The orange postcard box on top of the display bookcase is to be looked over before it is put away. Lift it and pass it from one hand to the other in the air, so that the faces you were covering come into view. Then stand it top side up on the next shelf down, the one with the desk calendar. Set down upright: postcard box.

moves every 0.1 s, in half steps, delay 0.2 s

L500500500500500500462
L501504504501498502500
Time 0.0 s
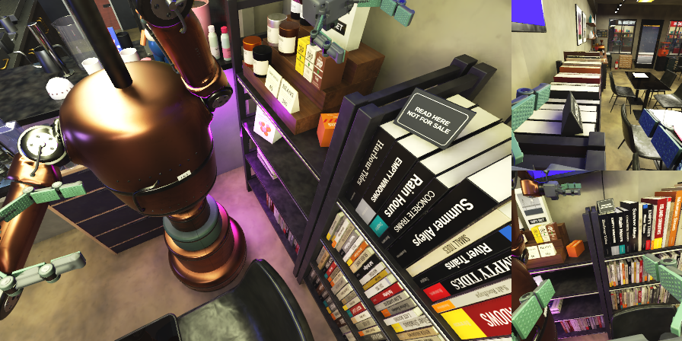C552 R425586294588522542545490411138e334652279 L551552366546515413413523457138e455527369

L504508512500496503500
L506520525502490506500
L512532541503484510500
L518548559505478516500
L521562573505472521500
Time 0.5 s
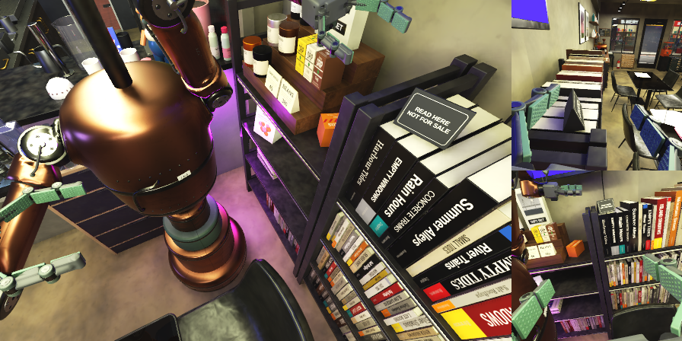C552 R425586294588522542545490411138e334652279 L553555370551517416414521453103e456527369

L525574586508466524500
L527580594509462526500
L529582598510460527500
L529584598508460529500
L528586596508460529500
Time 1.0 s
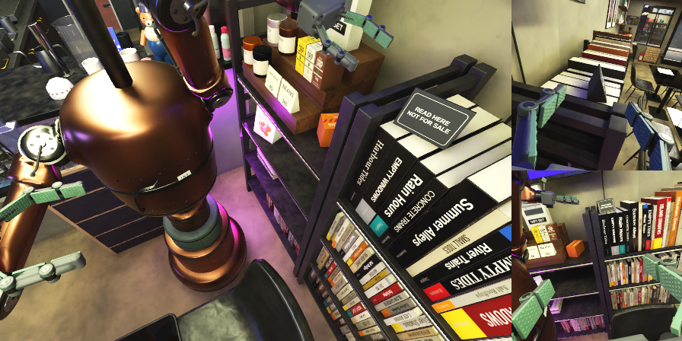C552 R425586294588522542545490411138e334652279 L557568386564529428424511436100e463529366

L526586590508460529500
L522588578508460529500
L518590561508460529500e545538460
L513592545507460527500
L508594529507460527500
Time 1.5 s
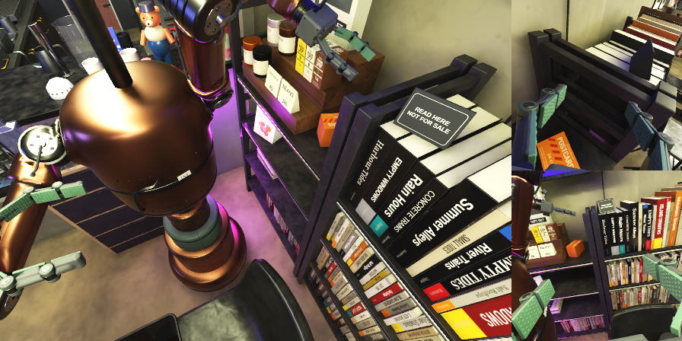C552 R425586294588522542545490411138e334652279 L562586403573546449442501418100e475533362

L505596516507460527500
L503598508506460528500
L502600506506458528500
L499602506507458527500
L495600511508458524500
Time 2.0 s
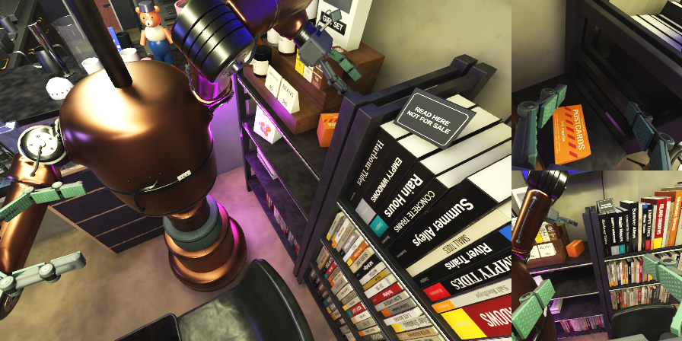C552 R425586294588522542544490411138e334652279 L564605406574561472467496406100e479547348

L492598513508460521500
L489590515507464520500
L489580515507468517500
L489562515507474512500
L491546511504480509500
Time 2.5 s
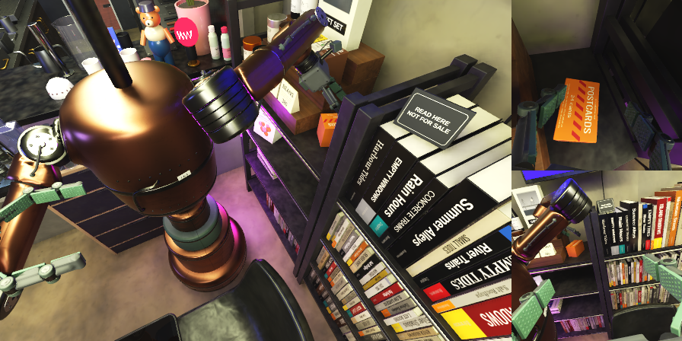C552 R425586294588522542545490411138e334652279 L562624409568573494494498400100e481567334

L493528508
hold
hold
hold
L501500502
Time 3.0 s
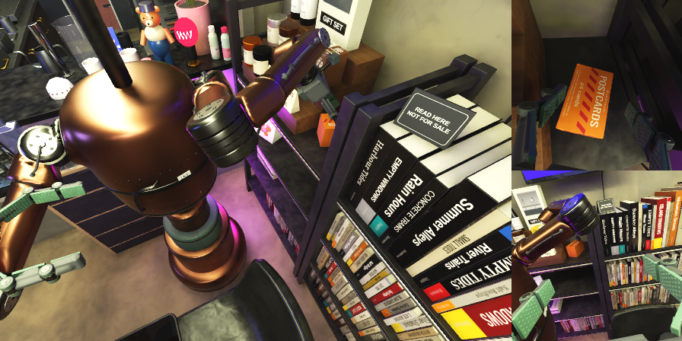C552 R425586294588522542545490411138e334652279 L561630410565576501503500400100e480575331

L504502505
L507506510
L511514515
L516522515
L521534515
L525544511500498500500
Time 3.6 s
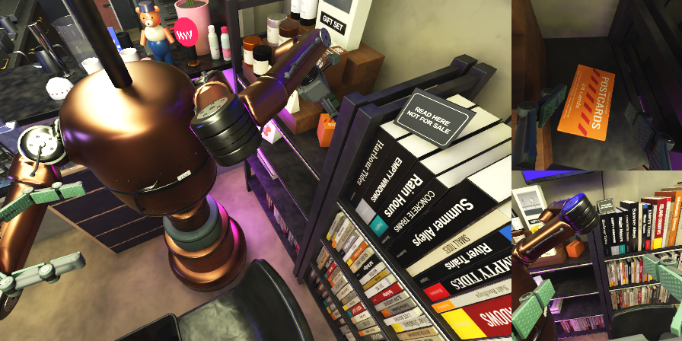C552 R425586294588522542545490411138e334652279 L562631411565576501502500400100e484574332

L529554509
L528556504
L527554503
L523548501500500500475
L516536501
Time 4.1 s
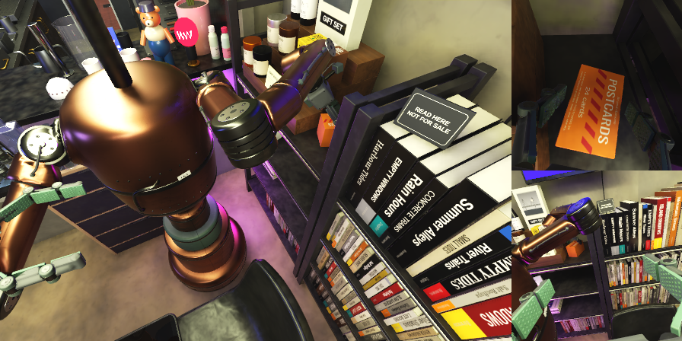C552 R425586294588522542545490411138e334652279 L568641413565576502503500400100e492580333

L513526501
hold
hold
hold
L500502500500500500493
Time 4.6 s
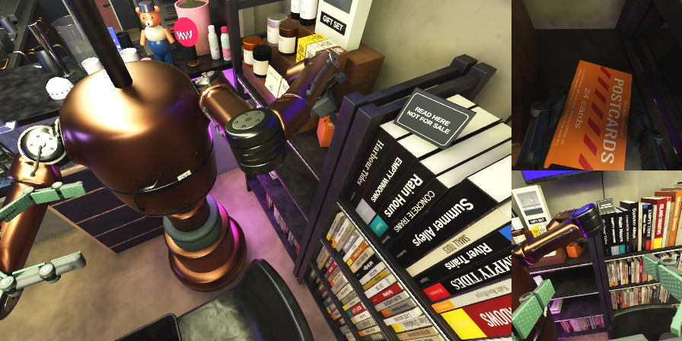C552 R425586294588522542545490411138e334652279 L571647413565576502503500400079e495583333

hold
hold
hold
hold
R507496500 L503496500501502502505
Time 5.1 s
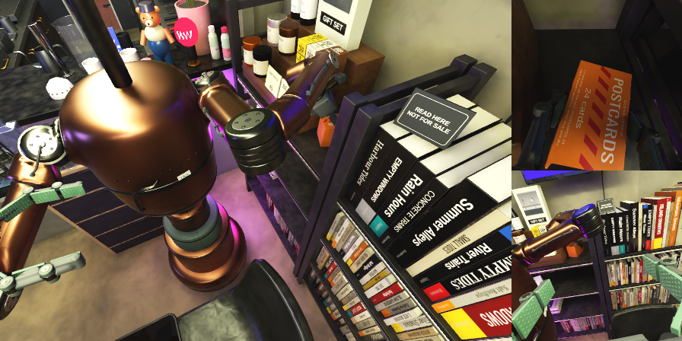C552 R425586294588522542545490411138e334652279 L570647413566576502503500400077e495583333

R516492495501498502500 L506490498
R533484491502498503500 L509474496
R548478485504496505500 L510458493500500500500
R565470480504496505500 L501440487
R577464473505494506500 L487426482
R589458469506494508500 L468416476
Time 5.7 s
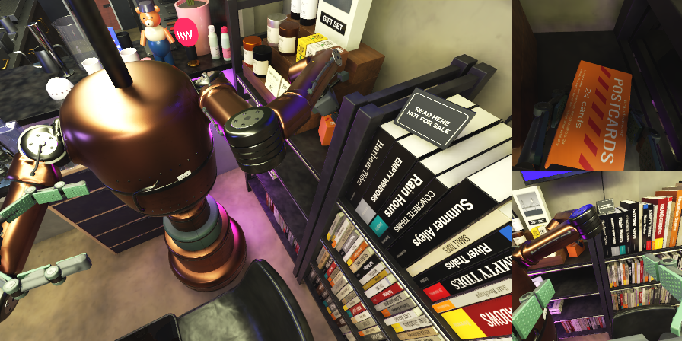C552 R430584292587523544546492412138e340647276 L572643413565576502503500400078e493580333

R597456466506492508500 L447410475
R600454467506494508500 L423408469500502500500
R601454468506494508500 L405406468
R600454471506494508500 L394406466500504500500e361476493
R598458478504494509500 L388406465e353488496
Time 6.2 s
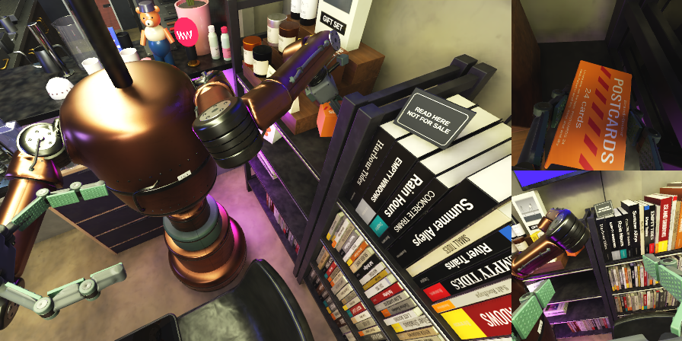C552 R448576286583526550552498414138e356633271 L563626407565576502502500400077e475574330

R593464492503494508500 L385408465e352500501
R590470511500494507500 L385408465500502500500e356512506
R582480534498492507500 L386406467e367522508
R577488555495490506500 L386406467500502500500e399538504
R570496575495488506500 L386406467500504503500e440550492
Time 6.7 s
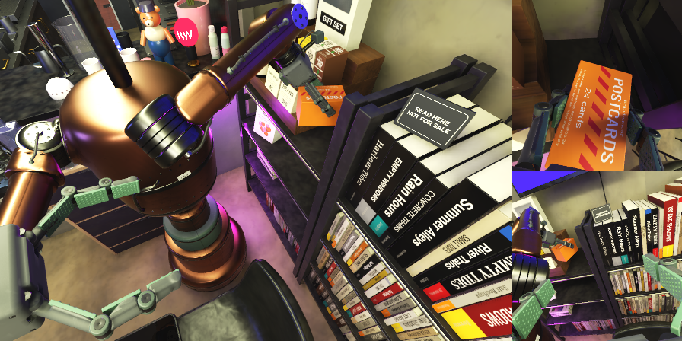C552 R469568284578530556557504418138e373619272 L539606400566575501500500400077e446574330

R567500588492488506500 L390410464500504503500e475558483
R567504595492488506500 L399416457500508503500e499546486
R566504598491488504500 L415422451501512502500e494530492
R565506599491488504500 L439434440500520500500
R563506600491486504500 L463446433498528501500
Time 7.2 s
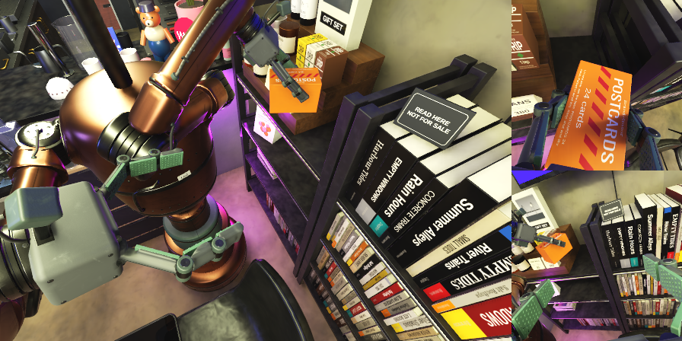C552 R482568299572536560563503423138e385613275 L520590393566575499498500400077e438584329

R563506600492486506500 L491460420498536501500
R565506599492486506500 L514472411498544501500
R566506598492486506500e571472540 L531480403500548500500e491476511
R565504596492486506500e572470544 L540484402500552500500e489466515
R562504596492488506500e571468547 L540484402500552500500e492462516
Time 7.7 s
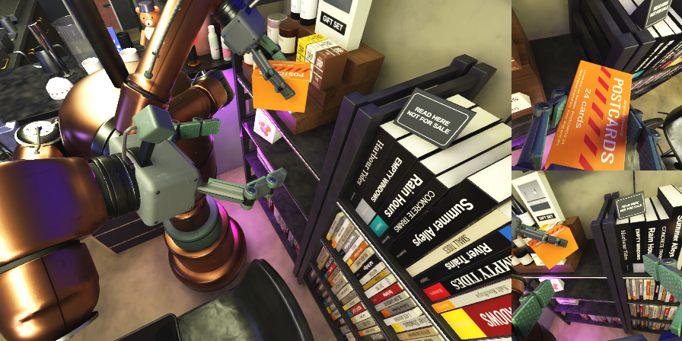C552 R494569319564542564570501429138e398608281 L515581379564576485477500403077e434582330

R558504594492488506500 L539484404500550500500e502462513
R551504584492490503500 L535486415499546498500
R545504569492490503500 L528490427499538498500
R534504550 L521492445497530500500
R523500535497496502500 L514494462498520501500
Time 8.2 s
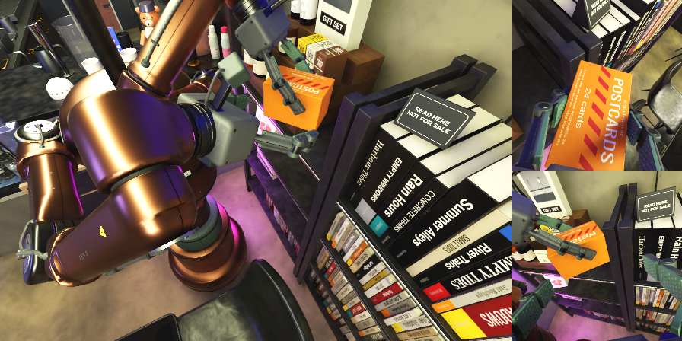C552 R507570337556548567576500436138e411601290 L522578360555576466447501415078e434575332

R513500521498498501500 L507496480500512500500
L503496490
hold
R498500501
hold
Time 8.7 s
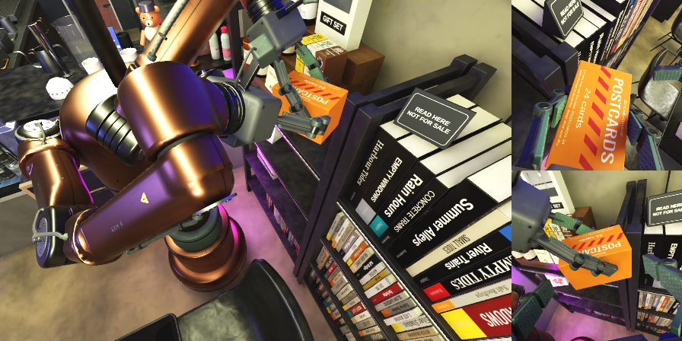C552 R511570343554550568578500438138e414599294 L525577354551576460437501422077e436574333

hold
R500502503
R502504503
R507510510502500499500
R512514516
R519520526
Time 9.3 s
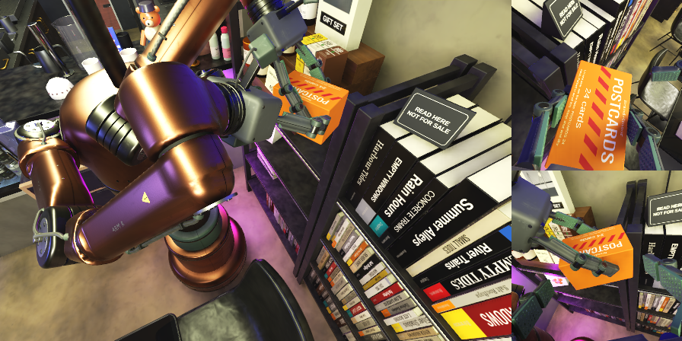C552 R511571343554550568578500438138e414600294 L525577354551576460437501422077e436574332

R522522531
R526526536501502502500
R528526539
R530528540
R530528540
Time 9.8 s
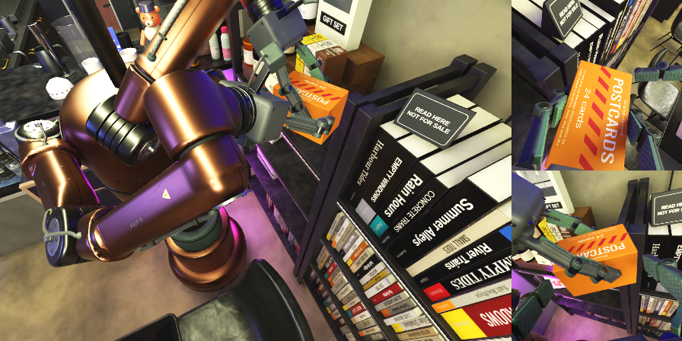C552 R515575348554549568578501437138e417602296 L525577354551576460437501422077e436574332

R529526536
R524522532
R518516524
R510510517499500498487
R505506511
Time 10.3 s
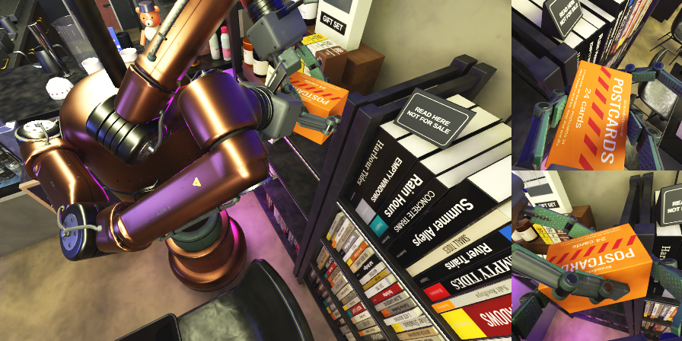C552 R521581356554550568578501437138e421605299 L525577354551576460437501422077e436574332

hold
R501502502
L499498498
R500502503500498500492
hold
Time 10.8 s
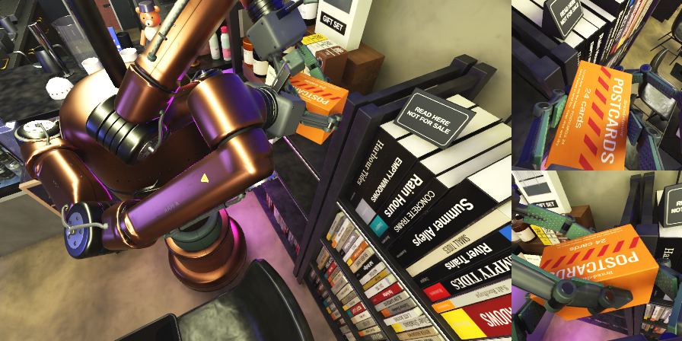C552 R522581357555549567578500437129e421605299 L525577354551576460438501422078e436574332

hold
hold
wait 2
R500500503500500500505 L498498501500500500500
hold
hold
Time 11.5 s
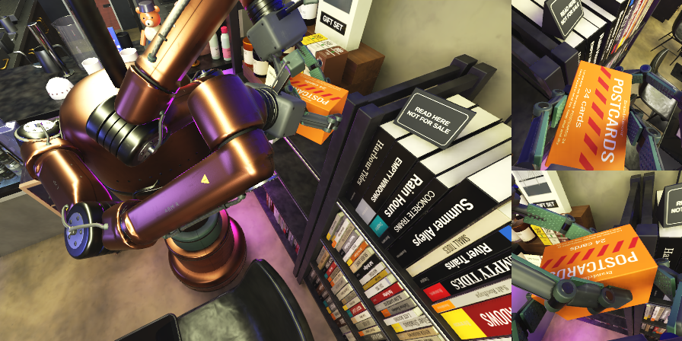C552 R522581356555549568578500437128e421605299 L525577354551576460438501422078e436574332

R500500503
R500500503
hold
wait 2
L498500501500500500517
hold
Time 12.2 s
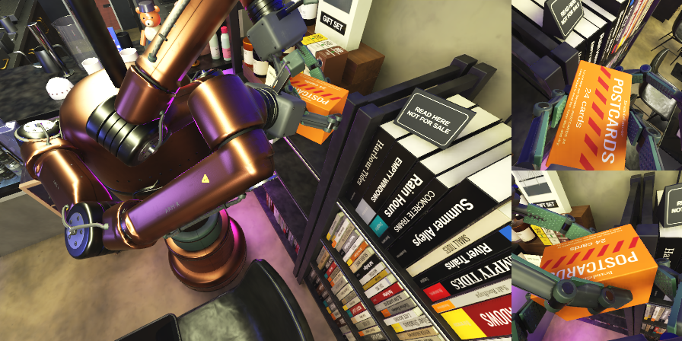C552 R522582357555549568578500437128e421605299 L525577354551576460438501422078e436574332

L498500501
hold
hold
hold
L498498501
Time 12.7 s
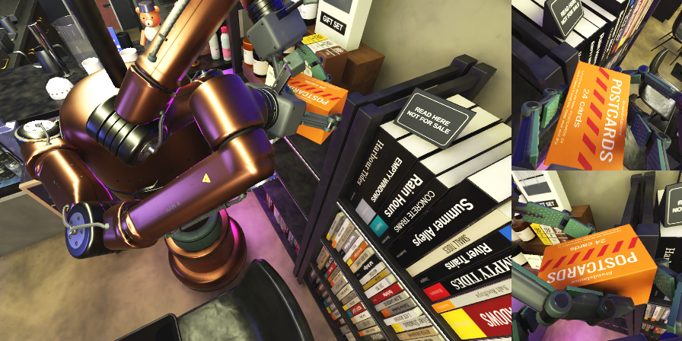C552 R522582357555549568578500437127e421605299 L525577354551576460438501422095e436574332

L496494501
L492486503497502500500
L484476509
L477468517
L471458524500500500500
R498500501 L466448528e474458529
R497508502 L462442530e461450538
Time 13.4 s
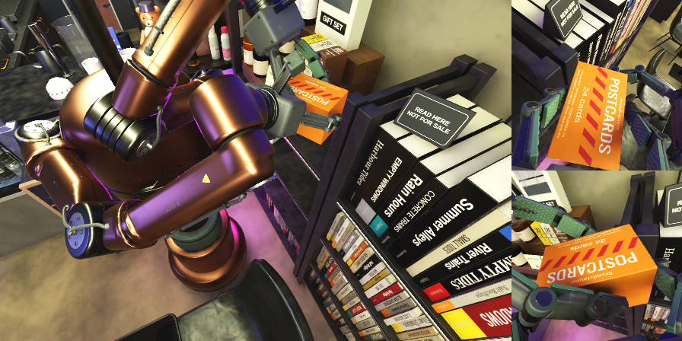C552 R522582357555549568578500437127e421605299 L523574355551576459437500422095e435571334

R495520506500502500500 L461442531e462450540
R491540511500506500500 L464448532e474460532
R489560515500510500500 L470456527e486468525
R487584522500512500500 L480468520e485476521
R484602526501514502500 L487478512e484480519
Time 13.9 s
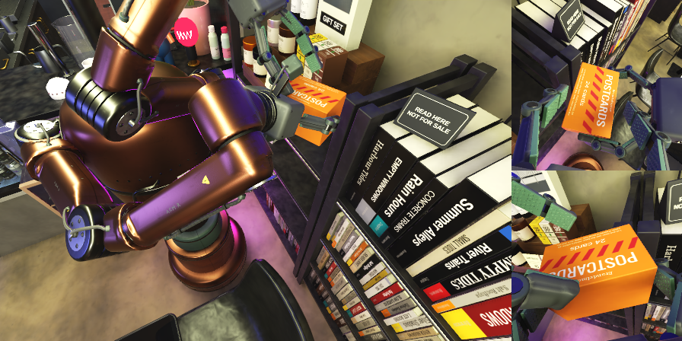C552 R522586358556550566576500435127e419610297 L516563361551576459437500422095e429562341

R481614531501516502500 L491486509
R479618533500518500500
R478622531500518500500
R478624531500518500500
R478624531498518501500
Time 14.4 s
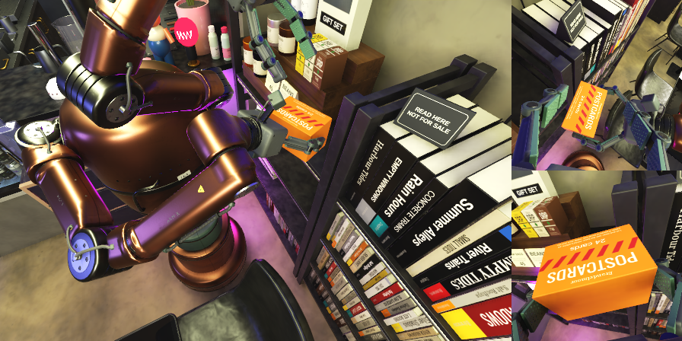C552 R519607363563549560568500427127e413626292 L513559364551576459437500422095e427560343

R479618533498516501500e469570495
R481602529498514501500
R485584523501512502500
R489562515501510502500
R491542511
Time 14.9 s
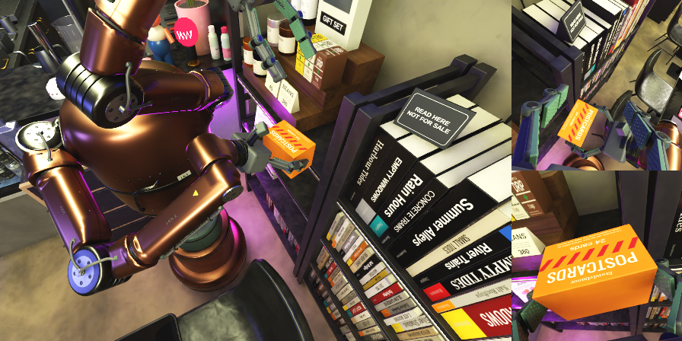C552 R515630369570549551559500419127e406640291 L513559364551576459437500422095e428560343

R495522506
hold
L500500500
hold
hold
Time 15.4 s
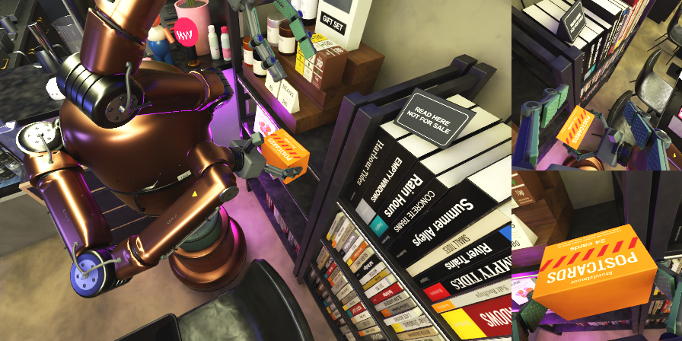C552 R514637371572550549556500417127e405643291 L513559364551576459437500422095e428560343

hold
hold
hold
R498498501
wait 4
R500506500e499502496 L500508500e521514485
R500520500e499508491 L500520500e542534472
R499538498e501522487 L500538497e556556464
R500554497e501538484 L502556496e545566470
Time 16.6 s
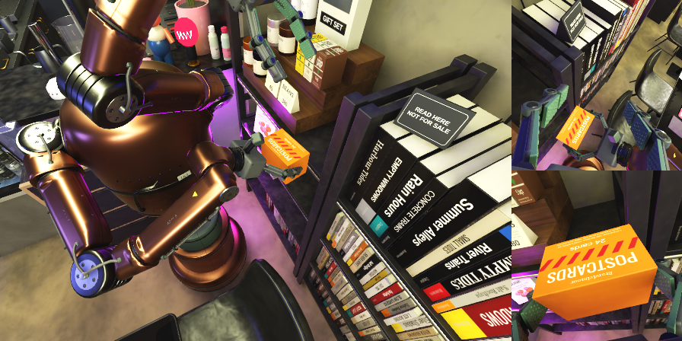C552 R514638371572550549556500417127e405643291 L513560364551576459437500422095e430562341

R499566498e501550484 L502568496e528570477
R498570501e502556486 L499572498e511566485
R498566501e503556488 L498568501e505560489
R500558500e506552488 L498562501501500502500e503556490
R502556499e506550488 L500558500e504552492
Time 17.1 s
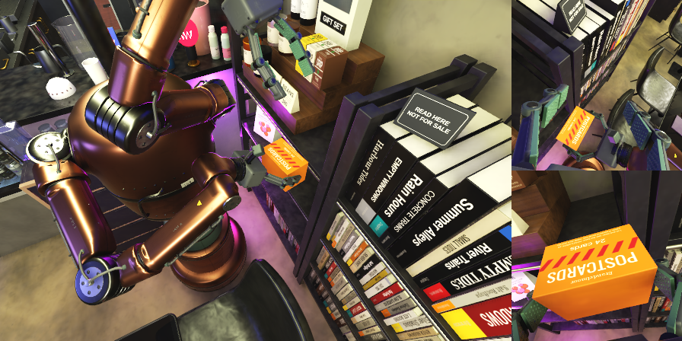C552 R514650371572550549556501417127e405653288 L514572363551576459437500422095e435575336

R500554500e506550488 L500556500e504550492
R498550501e509548489 L500550500e502548493
R497552500e508550487 L498552501e502548493
R498552501e511550487 L498552501e504550492
R498556501e511554487 L498556501e504552492
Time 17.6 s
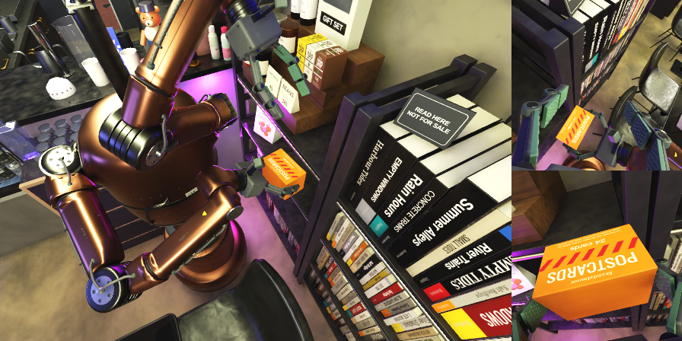C552 R514661371572550549556501417127e406663286 L514583363551576459437500422095e436585335

R498554501e512554486 L498556501e504550492
R498548501e514550485 L498548504e504546495
R498534501e515536487 L498536504e505536496
L498518504499500498500
hold
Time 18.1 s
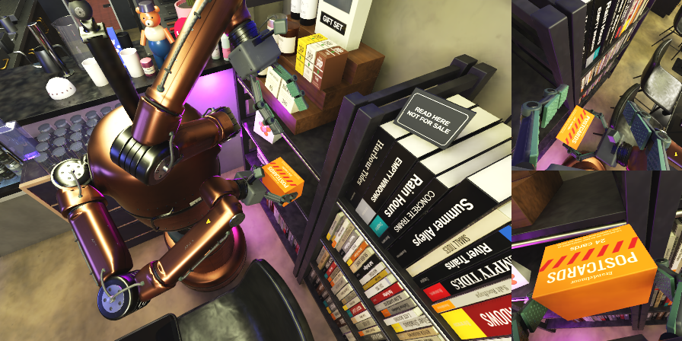C552 R514672371572550549556501417127e408673283 L514594363551576460437500422095e437594334

hold
hold
hold
R500502500
hold
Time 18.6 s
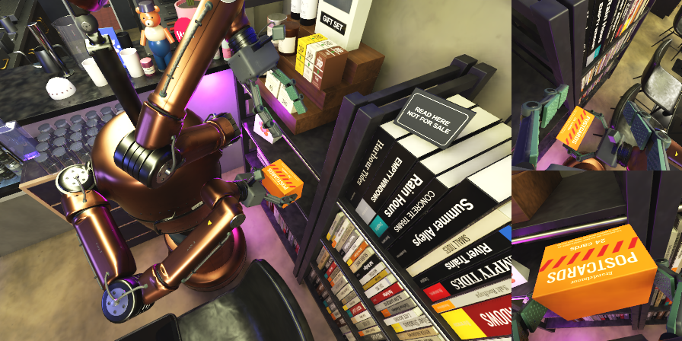C552 R514673371572550549556500417127e409674282 L513595364551576459437500422095e437595334

R499504506
R501512509500502500500 L498500501
R503526518
R508544529499504498500
R512564543499506498500
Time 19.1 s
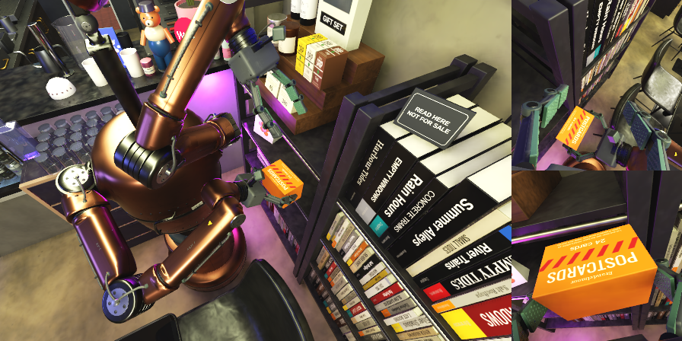C552 R514675372572550549556501417127e409674283 L513596363551576459437500422095e437596334

R517586554499508498500
R519602563500510500500
R521612569498510501500
R526612570498512501500
R534606570498512501500
